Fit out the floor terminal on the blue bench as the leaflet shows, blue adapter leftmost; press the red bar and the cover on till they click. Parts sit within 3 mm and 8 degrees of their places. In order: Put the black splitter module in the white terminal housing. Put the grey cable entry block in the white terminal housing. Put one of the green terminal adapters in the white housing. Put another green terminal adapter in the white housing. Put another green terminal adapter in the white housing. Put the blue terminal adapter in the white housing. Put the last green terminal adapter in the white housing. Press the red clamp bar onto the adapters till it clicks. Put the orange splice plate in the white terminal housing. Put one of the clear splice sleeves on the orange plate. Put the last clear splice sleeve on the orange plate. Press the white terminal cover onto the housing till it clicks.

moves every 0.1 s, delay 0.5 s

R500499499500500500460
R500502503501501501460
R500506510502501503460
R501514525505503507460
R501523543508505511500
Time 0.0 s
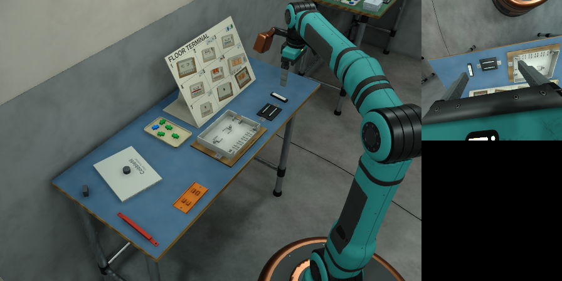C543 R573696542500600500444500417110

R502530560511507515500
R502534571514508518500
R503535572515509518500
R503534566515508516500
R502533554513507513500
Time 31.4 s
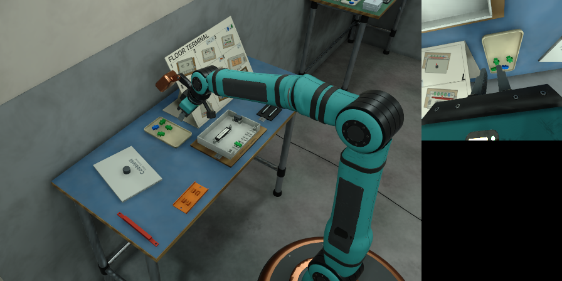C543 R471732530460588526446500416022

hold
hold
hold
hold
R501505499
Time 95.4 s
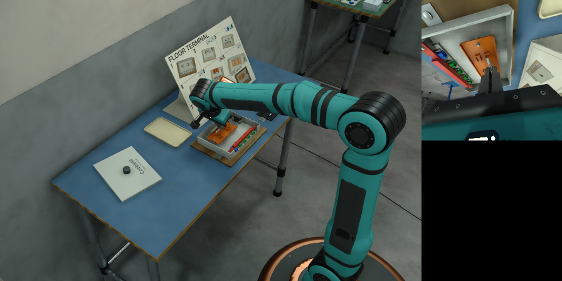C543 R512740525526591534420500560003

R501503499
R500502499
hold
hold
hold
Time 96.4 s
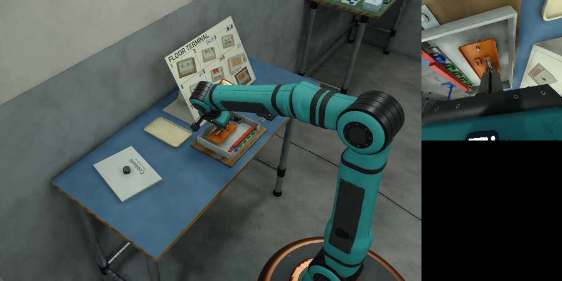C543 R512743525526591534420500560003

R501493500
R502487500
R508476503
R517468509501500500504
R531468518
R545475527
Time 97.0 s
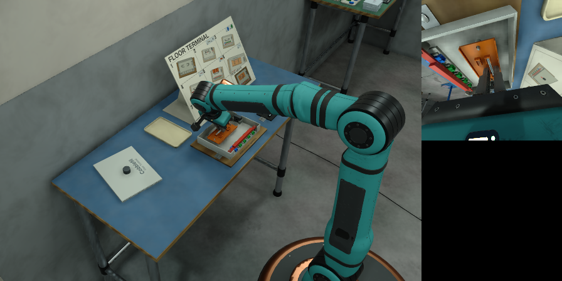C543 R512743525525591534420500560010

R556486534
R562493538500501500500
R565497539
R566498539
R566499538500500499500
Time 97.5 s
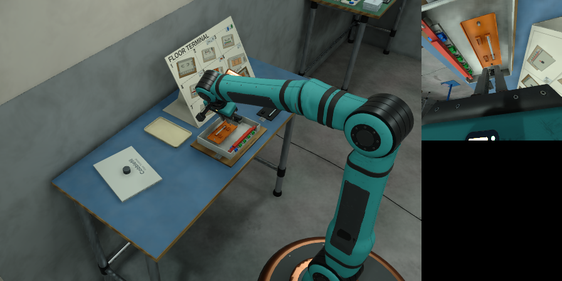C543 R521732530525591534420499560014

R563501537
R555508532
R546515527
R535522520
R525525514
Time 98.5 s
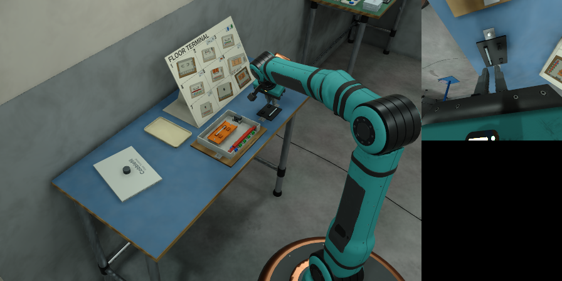C543 R565737557525591533420500560014

hold
hold
hold
hold
R500498498
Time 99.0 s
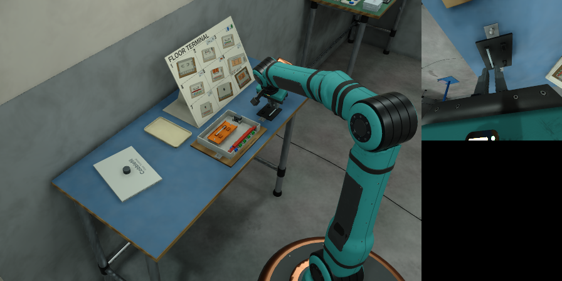C543 R567742558525591533420500560014

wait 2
R500505499
R500512499
R500515499
R500513499
R500510499
R500507499
R500504499
hold
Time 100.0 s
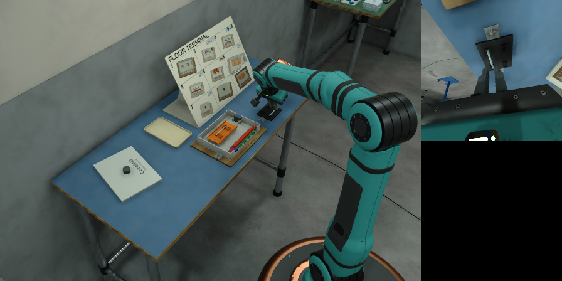C543 R566744558525591533420500560014

hold
R500499499500500500487
hold
hold
hold
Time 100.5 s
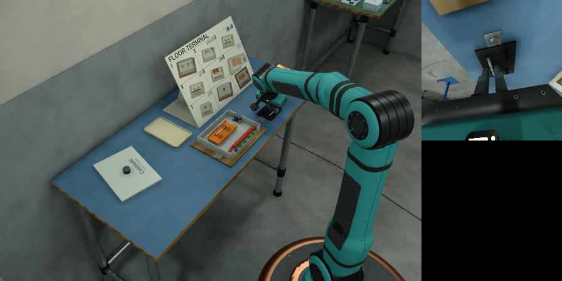C543 R566748558525591533420500560014

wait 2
R500493498
R499486498
R493474493
R484465487
R470460477
R458461468
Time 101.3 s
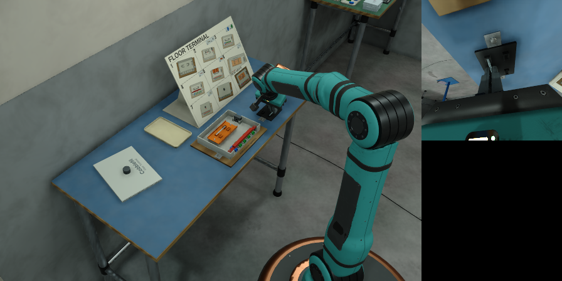C543 R566748558525591533420500560003

R447471461
R441481456
R438491454
R438496454
R439498455
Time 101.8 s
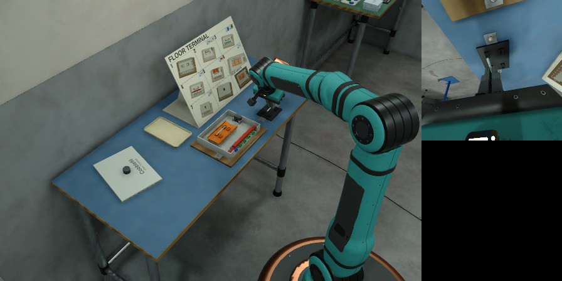C543 R560737554525591534420500560003

R443500458
R451506463
R460512469
R471520477
R480523485
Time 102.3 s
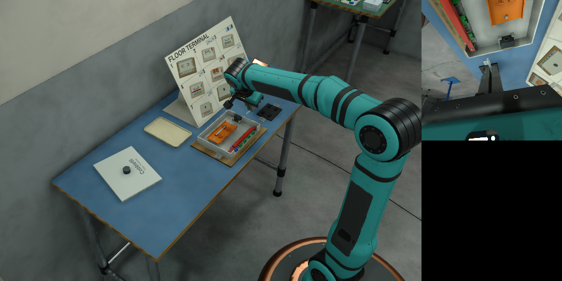C543 R536731536526590534420500560003

R489521492
R496515496
R499508498
hold
hold
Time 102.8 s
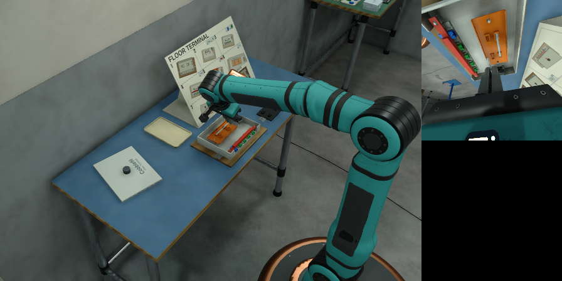C543 R518735523526590534420500560003

hold
hold
hold
R501500499
hold
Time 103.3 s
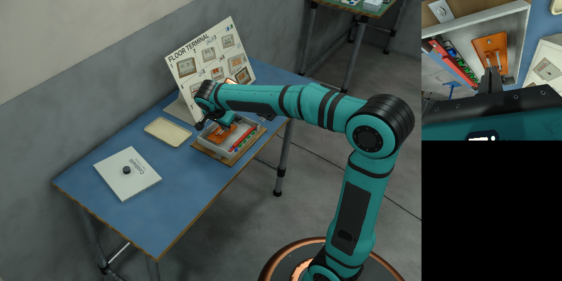C543 R516740522525591533420500560003

hold
R501499500
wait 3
R500500499
R500502499500499500500
R500503499
R501504499
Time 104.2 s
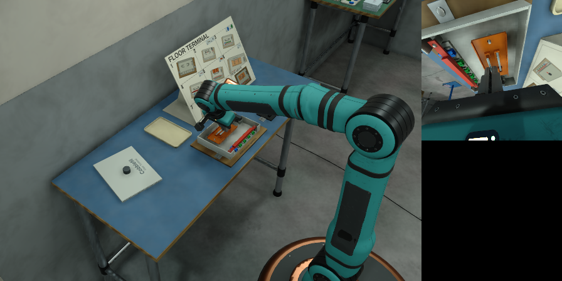C543 R516740522525591533420500560003

R501504500
R501504500
hold
R500501499
hold
hold
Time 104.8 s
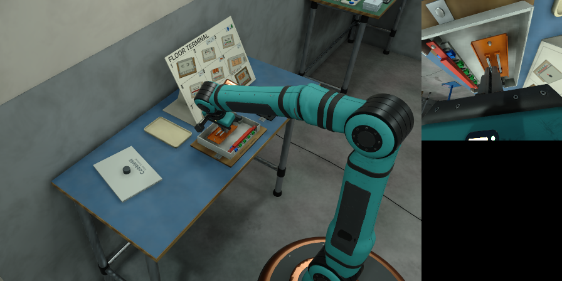C543 R516742522525591534420500559003

hold
R501499499501500501510
R501499499501500501507
hold
R501499499500500500500
R500498500
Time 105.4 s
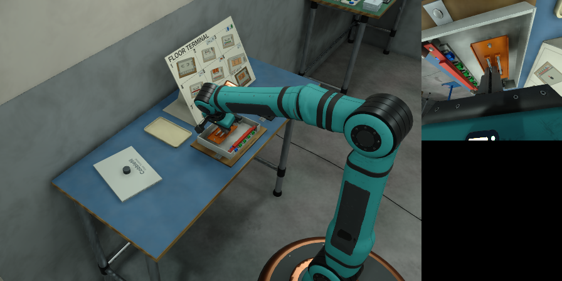C543 R516743522525591534420500559003

R500493500
R499487499500499500500
R493475495500495500500
R484467491500488500537
R468465484500478500500
R455470477501469500500
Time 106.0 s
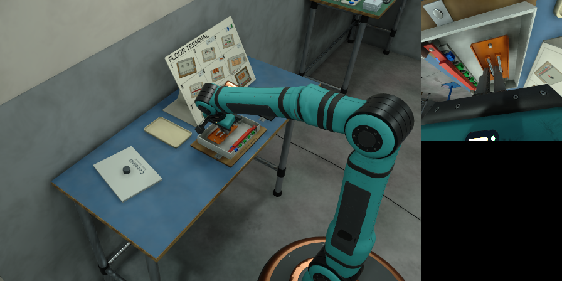C543 R516743522525591534420500559009

R444481472501462500500
R438490469501458500500
R435496467501455500500
R433498466501454501500
R433499465500454501500
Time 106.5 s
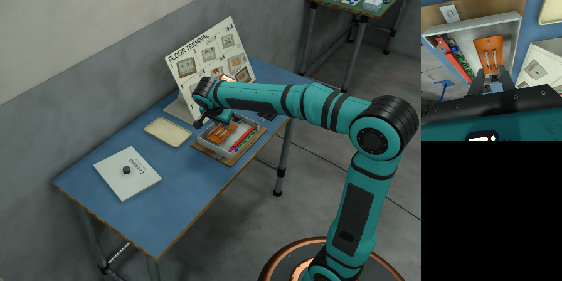C543 R509733519519591537411500546047

R433499464500454501500
R433500464500454501500
R433499464500454502500
R434499464500454502500
R434499464500454502500
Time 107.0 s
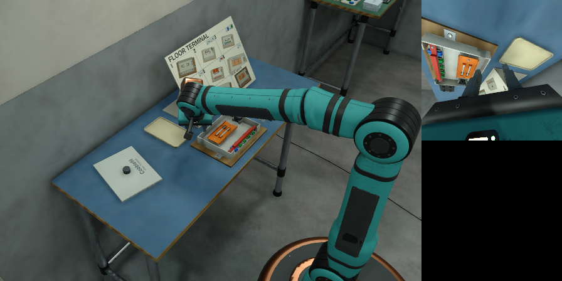C543 R483729506495590543401501487047

R436500464500455502500
R439501465500458502500
R447508470499463502500
R455515474499468502500
R467523481499476502500
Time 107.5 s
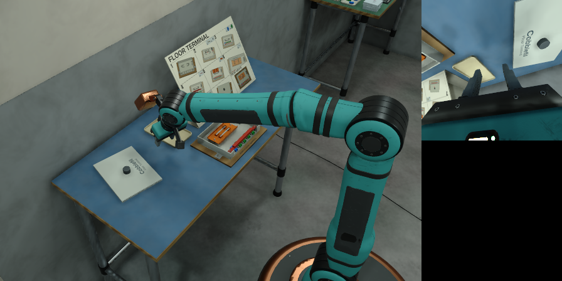C543 R456729491470590531429501429047

R477526486499483501500
R487522492499490501500
R494516496
hold
hold
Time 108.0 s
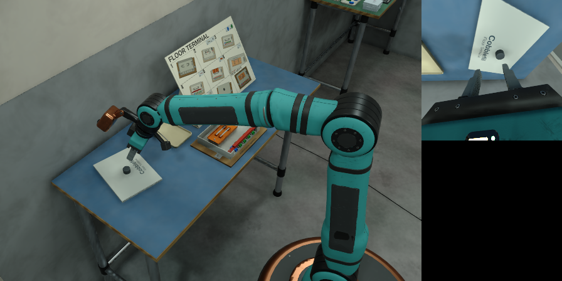C543 R433732479457590511477501403047

R501500500
hold
hold
hold
R501504500
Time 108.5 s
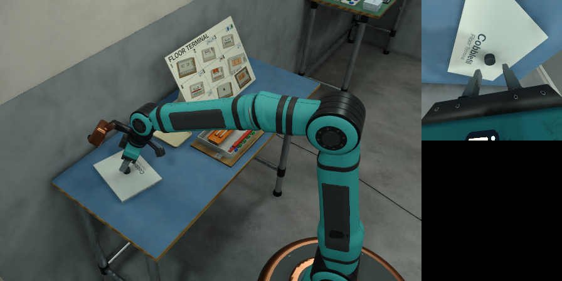C543 R428740476455589505489500401046

R501509501
R501510501
R500508501
R501507500
R501509499
R501509499
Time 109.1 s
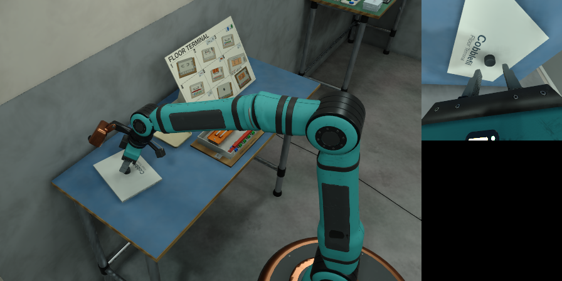C543 R428741476455589505489500401046

R501508500
hold
hold
hold
R501499499500500500471
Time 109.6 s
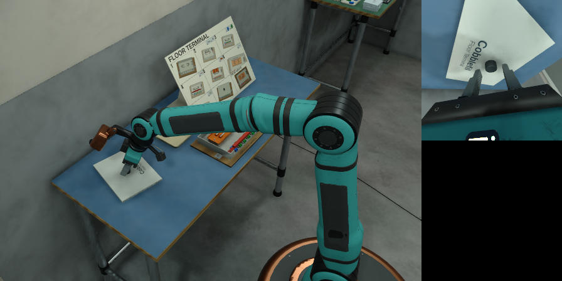C543 R428746476455589505489500401046

hold
hold
hold
hold
R501498500500500500492
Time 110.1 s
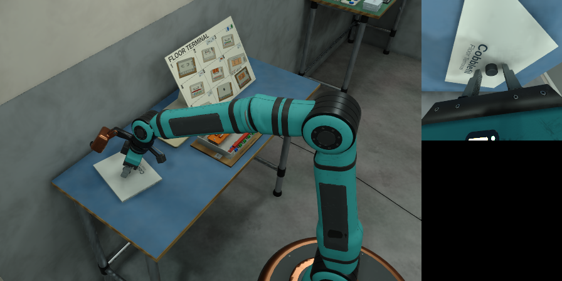C543 R428747476455589505489500401038

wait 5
R501498501
hold
hold
hold
R501492500
R503484501
R512471505500504500500
R524461512500510500500
R542454521500518500500
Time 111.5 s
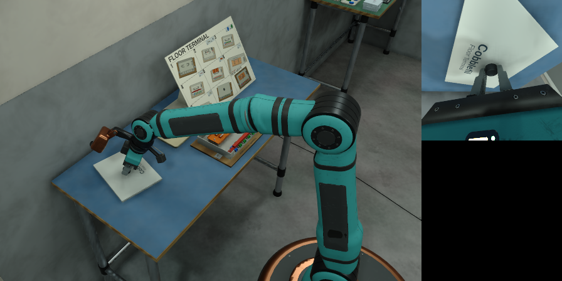C543 R428747476455589505489500401025

R558453529501524501500
R569462535501528500500
R575473538501531500500
R577485539500532499500
R578493539500532499500
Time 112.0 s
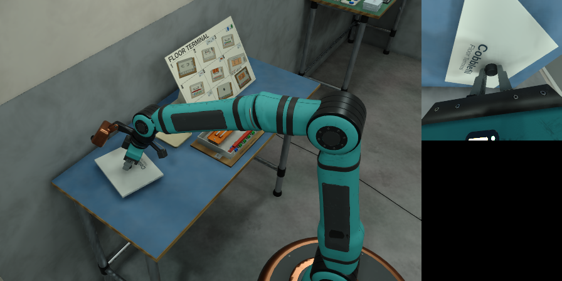C543 R432738478456589507482499402025

R578497539500532499500
R579499539501533499500
R579499539501533499500
R579499538501533499500
R578500537500532499500
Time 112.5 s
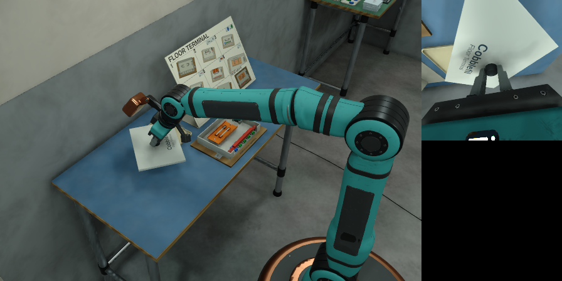C543 R461726493462589524445499417025

R575500535500531499500
R567504531500527499500
R556508526501523499500
R542517520501517499500
R529524513501512499500
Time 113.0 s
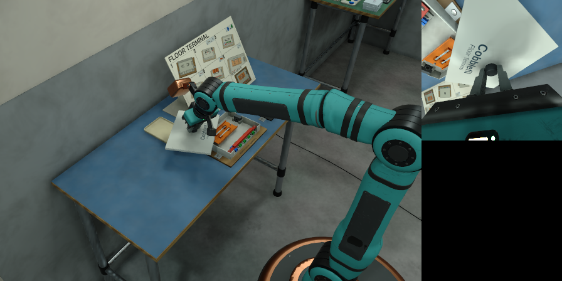C543 R492725509477589538413499450025

R516523507
R508518503
R503509501
R501504500500501500500
R501500499
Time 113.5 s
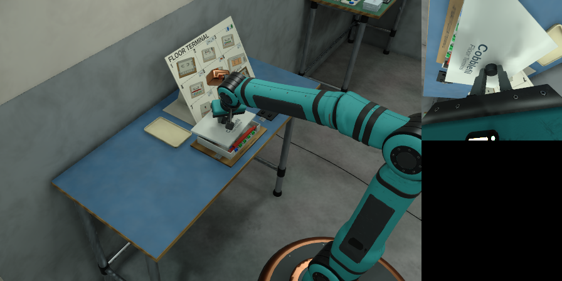C543 R517729521491590544402499482025

hold
hold
hold
R500499499
hold
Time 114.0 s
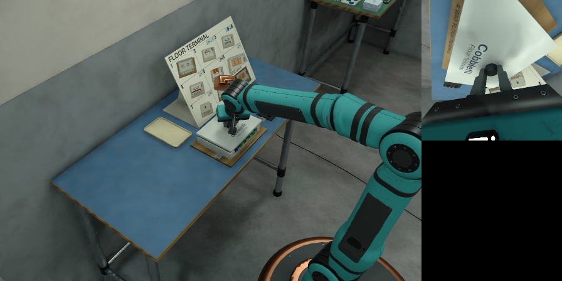C543 R519735522493589544401499486025

R499500499
hold
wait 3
R501499499
R501501499
R501503499
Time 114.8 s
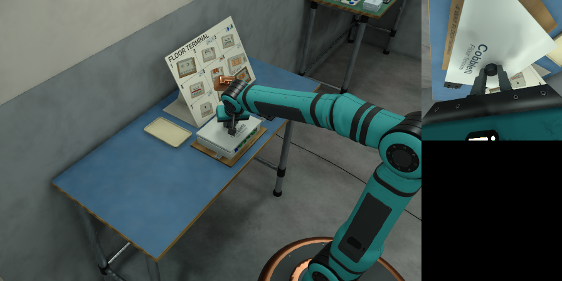C543 R519735522494589544401500487025

R501504499
R500505499
R500504499
R500503499
R501502499
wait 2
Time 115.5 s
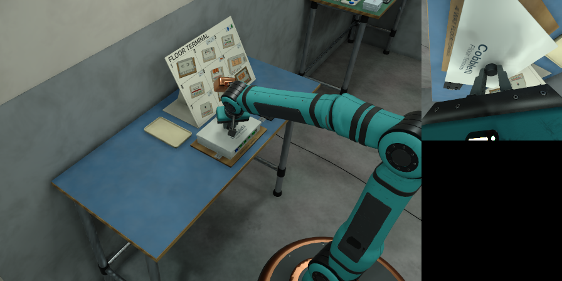C543 R519737522494589544401499487025

hold
R500502499
R500504499
R500506499
R500508499
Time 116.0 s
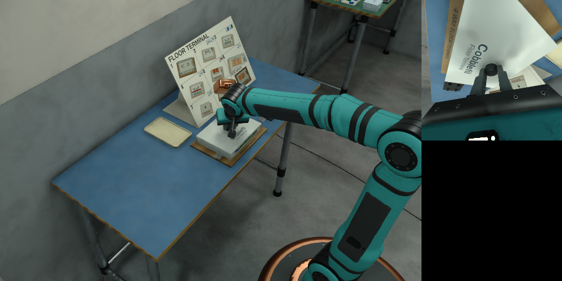C543 R519738522494589545401500487025

R500509500499499500500
R500510500
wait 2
R500506499
R500502499
R500500499
R501497499
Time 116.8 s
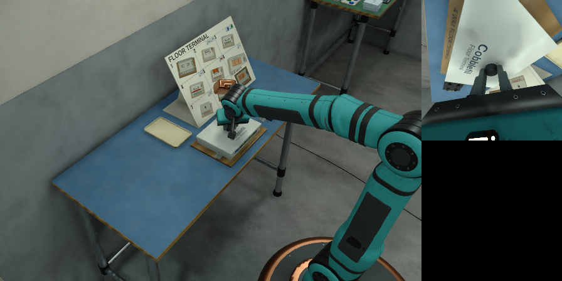C543 R519739522494589545401500486025

hold
hold
hold
R500497499500500500513
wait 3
R501496499
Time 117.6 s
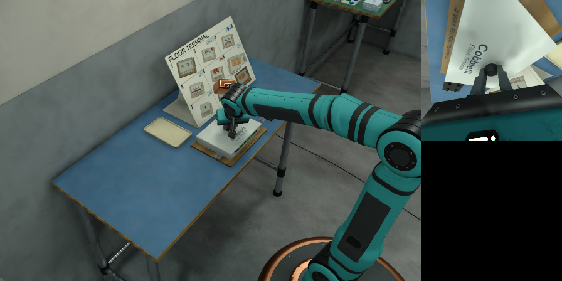C543 R519739522494590544401500486025

R501492499
R502483497
R505473494
R510464486500500500532
R518460477
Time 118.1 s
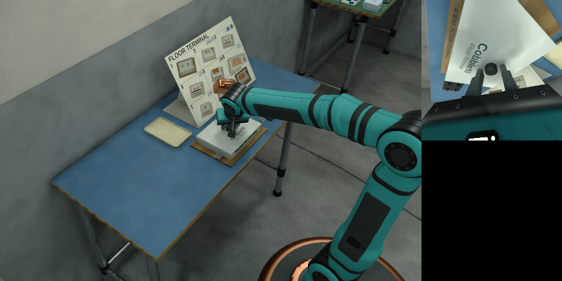C543 R519738522494590544401500486038

R522458470
R524458469
R520463473
R515472480
R509482488
